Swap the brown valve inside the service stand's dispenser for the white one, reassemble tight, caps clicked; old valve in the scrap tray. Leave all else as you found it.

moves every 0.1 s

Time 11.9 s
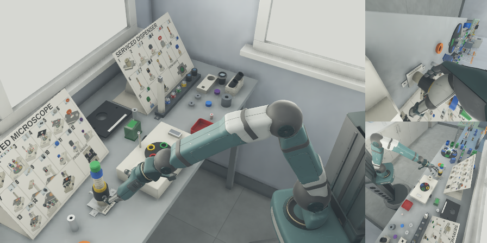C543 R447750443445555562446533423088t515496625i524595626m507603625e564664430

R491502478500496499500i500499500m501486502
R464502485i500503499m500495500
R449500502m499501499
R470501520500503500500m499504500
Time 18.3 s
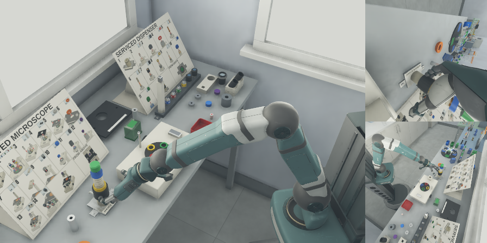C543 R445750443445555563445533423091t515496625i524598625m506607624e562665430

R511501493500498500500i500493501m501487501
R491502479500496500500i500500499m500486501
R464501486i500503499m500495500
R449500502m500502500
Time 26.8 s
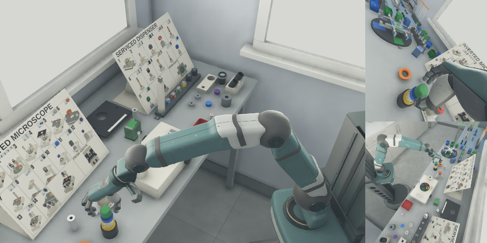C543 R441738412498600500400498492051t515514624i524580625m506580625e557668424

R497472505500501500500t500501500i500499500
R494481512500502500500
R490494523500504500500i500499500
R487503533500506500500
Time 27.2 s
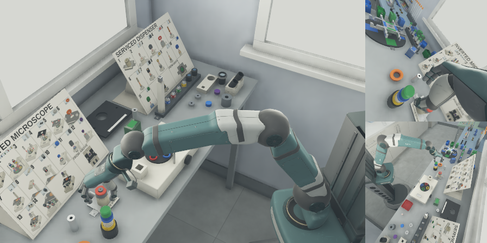C543 R438732419498600500400498496049t515515624i524579625m506578625e556668426

R484511541500507500500
R484517544500508500500
R487524541500507500500
R491529533500505501500
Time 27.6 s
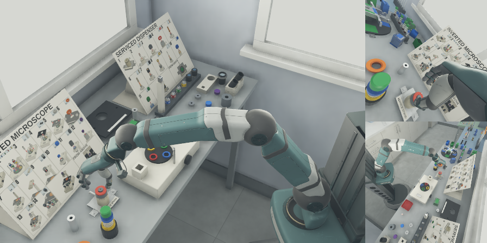C543 R432740436499600500400499507048t515515624i524579626m506578625e550673431

R495534520500503501500
R499535509t500505500i500495500m500495500
R500529503
R500520502500500500500i500495500
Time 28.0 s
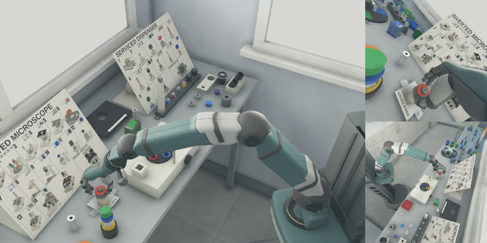C543 R431754439498600500400498509041t515519624i524574626m506574625e546676433

R500510501t500504500i500496500m500496500
Ri500498500m500499500
Rt500507499i500497499m500498499
Rt500507498i500497499m500498499
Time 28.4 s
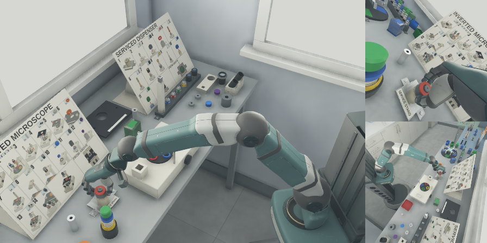C543 R431755440498600500400498509035t515521624i524571625m506572624e545677433

Rt501510498i500496499m500497499
Rt501510498m500497500
Rt501512498i499495499m500495499
hold
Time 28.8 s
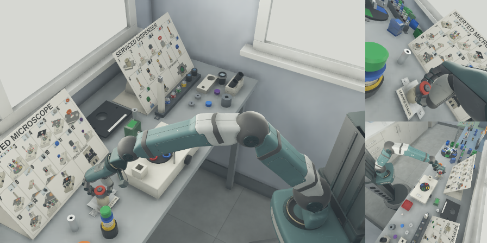C543 R432755440498600500400498509032t516523624i523569625m506570624e545677433

Rt500512498m500495499
hold
hold
R499491500
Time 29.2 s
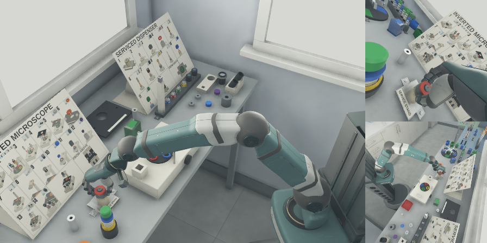C543 R431755440498600500400498509032t515523624i523569625m506570625e545677433

R501482499
R508481497
R516486493500499500500
R527495488500498500500
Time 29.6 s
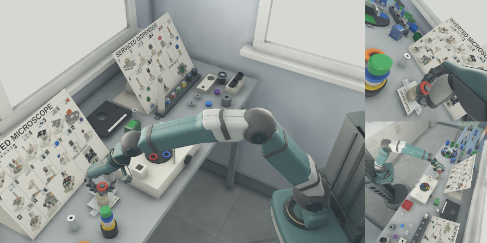C543 R436748438498600500400498508032t515523624i523569625m507570625e550673432

R537502484500497500500
R545507483500497500500
R548511483500497499500
R546516484500497499500
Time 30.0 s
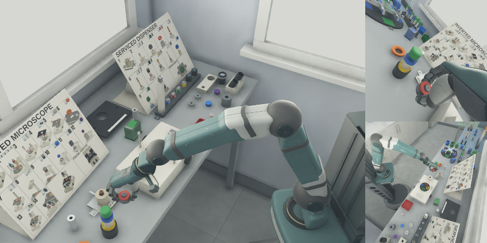C543 R456752430498600500400498504032t515523624i523569625m507570625e564664430

R540520486
R527527491500499499500
R514531495500499499500
R505528497
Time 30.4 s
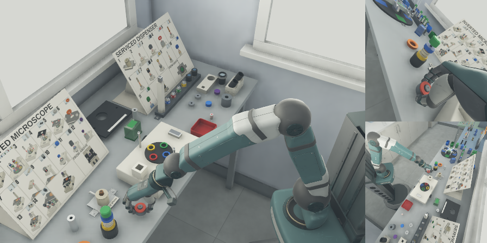C543 R466764427498600500400498502032t515523624i523569625m507570625e569662429

R502520498t500509499i500496500
R500510499t500503500i500499500m500498500
Rt500499500i500501500m500501500
Rt500497500i500503500m500503500
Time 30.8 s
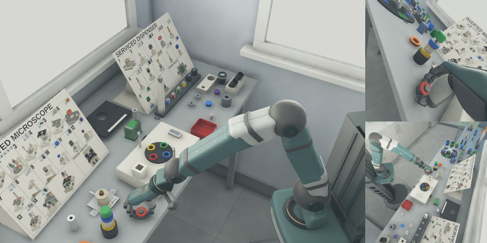C543 R466767427498600500400498502034t515522624i523570625m507572625e567663429

Rt500495500i500505500m500505500
Rt500494500i500507500m500506500
Rt500493500i500505500m500504500
Rt500493500
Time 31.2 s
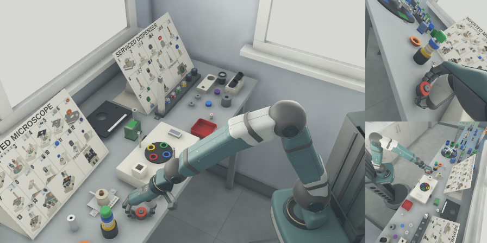C543 R466767427498600500400498502044t515518624i524577625m507577625e567663429

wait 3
R500501501
hold
R500499500t500496500i500502500m500502500
R500492500
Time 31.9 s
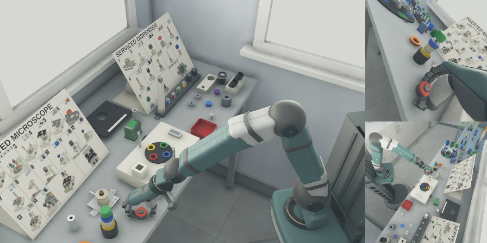C543 R466767427499600500400499502049t515514624i524577625m507578625e567663429

R500483500t500498500
R497477501t500502500
R492476503t500507500i500494500m500494500
R482478506500501500500t500513500i500489500m500488500
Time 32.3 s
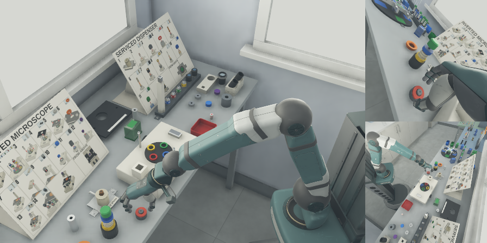C543 R464759427498600500400498502049t515514624i524578625m507578625e570662429

R471480509500502501500t500512500
R462483512500503501500t500502500i500499500m500499500
R458484515500503501500t500506499i500498500m500498499
R457485517500503501500t500503500i500498500m500498500
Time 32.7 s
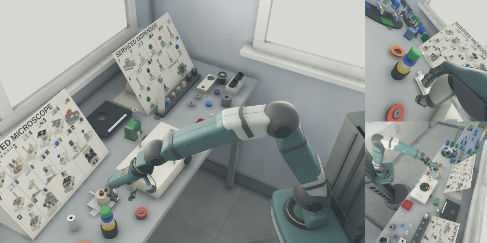C543 R449751432498600500400498506033t515523624i524570625m507570625e561666430

R460487516t500503500m500497500
R466493514500502501500i500499500m500499500
R473500513t500505499i500497499m500497499
R482509509500501501500t500501500i500499500m500499500
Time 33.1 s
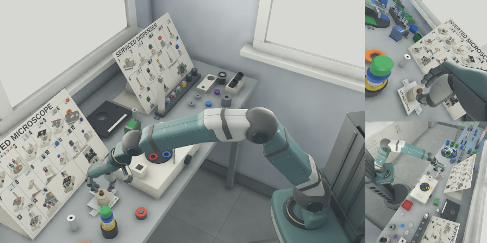C543 R434748438497600500400497509026t515526624i524567625m507567625e550673432

R491516505t500504500i500498500m500498500
R496518502i500497501m500496501
R499516501500500501500
R500510500t500503500i500496500m500496500
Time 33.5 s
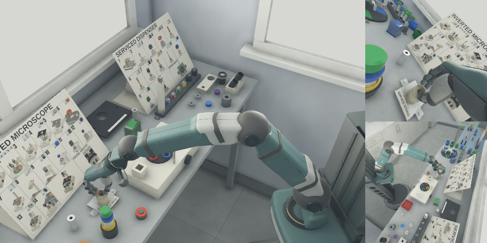C543 R431755440497600500400497509018t516530624i524564626m507563625e546676433

Rt499500500i500499499m500499499
Rt500504499i500497499m500498499
Rt500506499i500497499m500497499
Rt501509498i499496499m500496499
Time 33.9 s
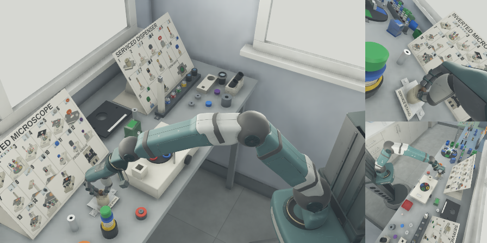C543 R431755440496600500400496509013t515532623i524561625m507561624e546676433

hold
R500501500t501507498i500497499m499497499
Ri500498500
hold
hold
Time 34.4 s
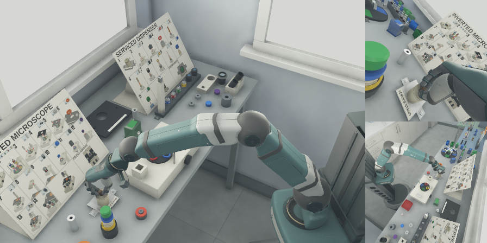C543 R432755440496600500400496509008t516535623i523557624m506558624e546676433

R499491500i500499500
R500481502t500506499
R507475508499502499500i500498499m500497499
R514475515498505498500
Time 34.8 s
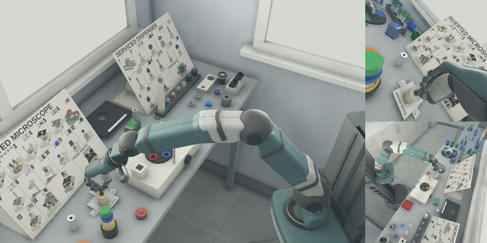C543 R433749441497600500401497510007t516536623i523557624m506559624e548674433

R522477525497508497500t499506498i500497499m500496499
R529481533496510496500
R533485536497511497500
R535488537498511497500i499498500m500495499
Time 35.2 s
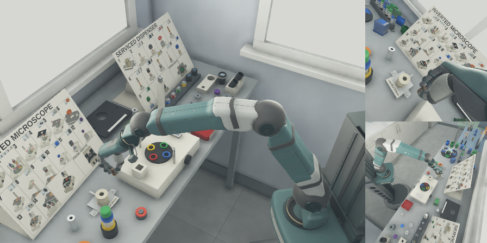C543 R444740453501600495403502525006t515536623i524556624m506558624e558668436

R536491538499510498500
R537493539499509498500
R538496538500508499500
R539499537501507500500
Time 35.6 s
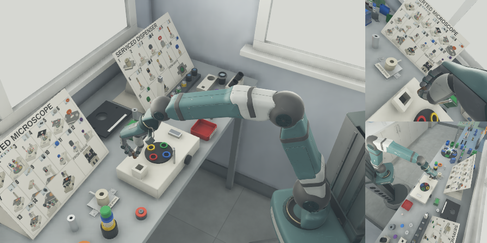C543 R460737469502600494408504538006t515536623i523556624m506558625e569663438

R540502536502507501500
R541504536503506501500
R541506535504506501500
R541508534504506501500
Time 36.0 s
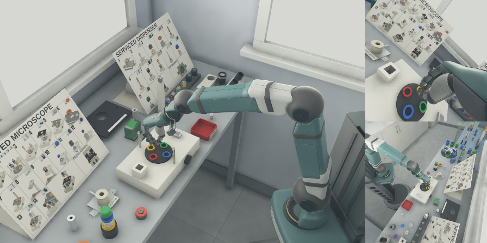C543 R477739484499600498412500547006t515536623i523556624m506558625e581659438

R541510534504507500500
R540510535503507500500
R539511536503508500500
R539512537502510500500
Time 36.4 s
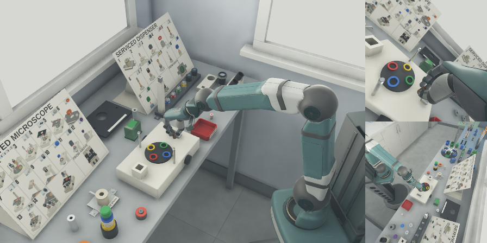C543 R492742496498600502416497555006t515536623i523556624m506558625e588657437

R538513538501511500500
R537513538501511500500
R536513538501511500500
R533512537500511500500i500497499m500495497
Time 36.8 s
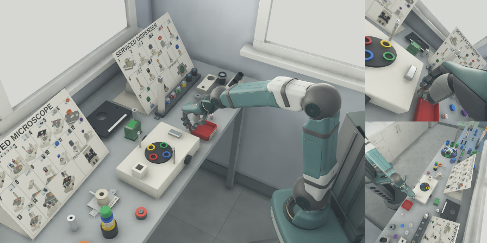C543 R510749513498600504428496569006t515536623i523556624m506558625e590657439

R529512533499511500500
R524510527499509500500
R518506520500506500500
R513504514500504500500
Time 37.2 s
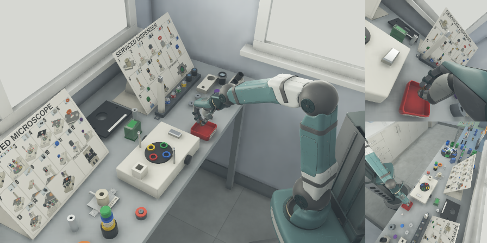C543 R520753525498600503438497578006t515536623i524555624m506557624e589658443

R507503508
R503501503500501500500
hold
hold
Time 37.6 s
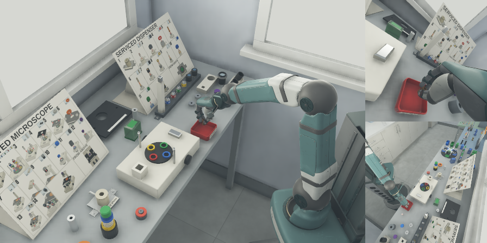C543 R522754527498600503440497580006t515536623i524555624m506557624e589658444

hold
R503504501
R505509502501501500500
R503516501
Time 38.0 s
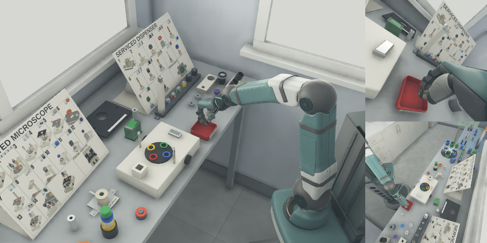C543 R523756527498600503440496580006t515536623i524555624m506557624e589658444

R501521500
R500520500
R500513500t499505499m500497499
R500506500t500502500i500499500m500499500
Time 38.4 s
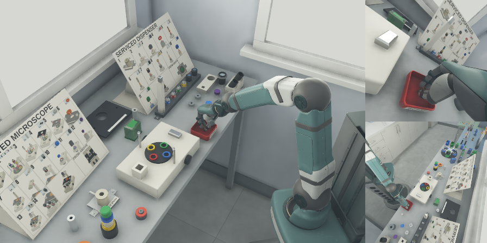C543 R523763527498600503440496580006t515535624i523555624m506557624e587659448

R500502500t500499500i500501500m500501500
Rt500497500i500504500m500503500
Rt500496500i500505500m500505500
Rm500504500
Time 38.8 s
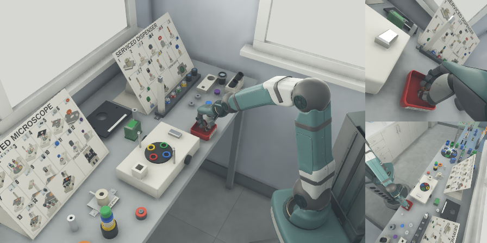C543 R523764527498600503440496580013t515532624i524559624m506561624e586659448

Ri500505501m500504500
Rt500498500i500504501
Ri500504501m500502501
Rt500498501
Ri500502500
hold
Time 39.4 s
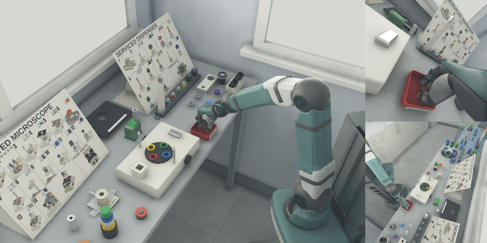C543 R523764527498600503440496580020t515529624i524564625m506565625e586659448

hold
R500490500
R500481500t500497500i500503500m500504500
R501478504
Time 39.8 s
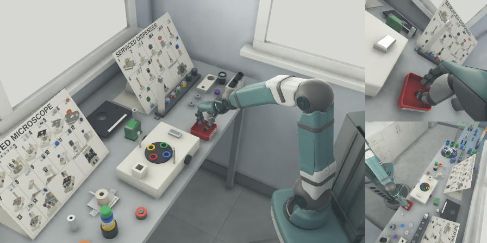C543 R523758527498600503440496580024t515527625i524566625m506567625e588659446

R503480511501500498500
R506487522502499497500
R510494532503499496500
R512502536503499495500
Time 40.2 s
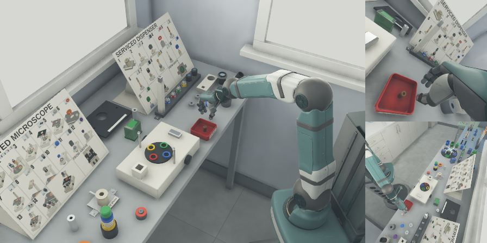C543 R526754538503600507439496579028t515526625i524568625m506569625e588659448

R512507533503499495500
R509511522502499497500
R506512511
R503508504
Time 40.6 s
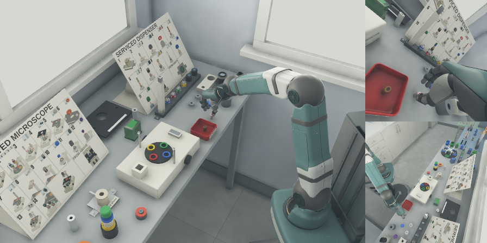C543 R529758546507599509438497579028t515526625i524568625m506569625e585662455

hold
R501500501500500500500
hold
R500500500
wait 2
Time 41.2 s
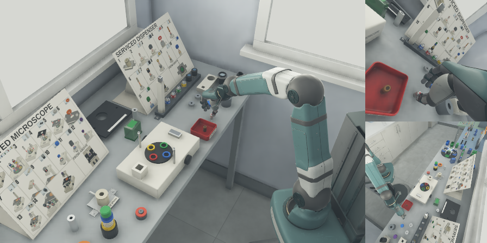C543 R530759546507599509438497579028t515526625i524568625m506569625e585662456

R503502501
R505504503500501500500
R504508503
R502512502t500507500i500496500m500495500
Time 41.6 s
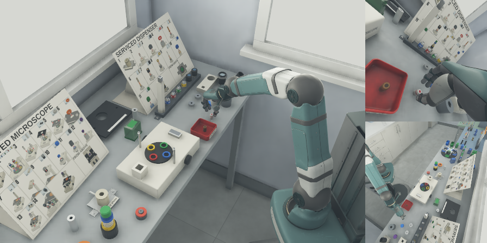C543 R531760547507599509439497579028t515526625i524568625m506569625e585662457

R501513501
R501511501500500500500i500496500m500495500
R501506501i500495500m500496500
Rt501504499i500498500m500498499
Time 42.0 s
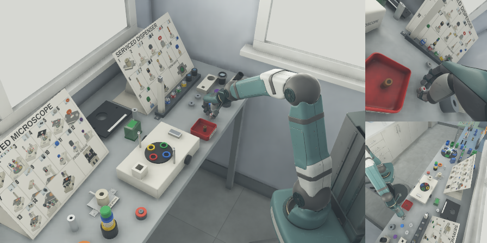C543 R531765548507599509439497579016t515532625i524563625m506563626e584663459

Rt500501500i500497500m501498500
Rt500505500i500495500m501495500
Rm500496500
Rt500505500i500495500m500495500
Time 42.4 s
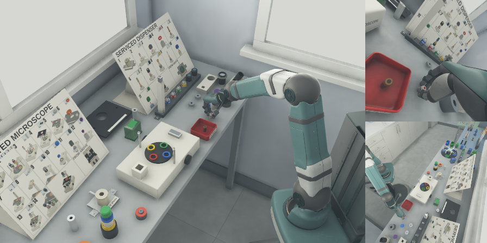C543 R532765548507599509439497579010t515535625i524560626m507560625e584663459

Rt500500499i500500499m500495500
Rm500495500
Rt501507498i499497499m500499499
Rt501512497i499495499m499499498
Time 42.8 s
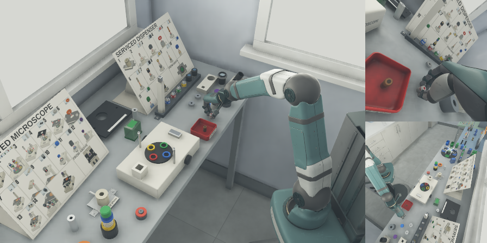C543 R531765548507599509439497579007t515535624i524559625m507555626e584663459

Rt501511498
Ri499494499
Rm500497499
Ri499493498
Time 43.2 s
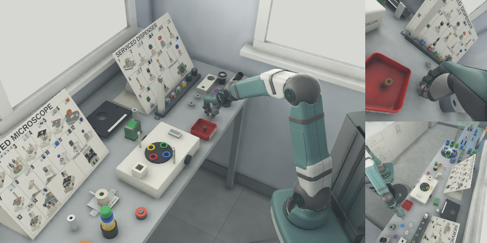C543 R531765548507599509439497579005t515538625i524559626m506557625e584663459

R500501500
hold
Rt501509497
Rt502510497i498493498
